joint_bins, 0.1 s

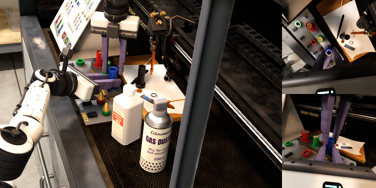R joints 67 3 -98 94 -4 -48 -98, 502 237 57, 66 68 -32, 72 -70 0, 24. L joints 102 44 -98 92 -82 90 -48, 500 235 100, 0 0 -100, 100 -9 0, 36. Torso joints 284. Base. Camera 559 -793 726, 2 82 -57, 100 3 8

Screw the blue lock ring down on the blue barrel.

128 128 128 128 128 128 128 20 128 127 128 127 129 129 172 71 128 128 128 128
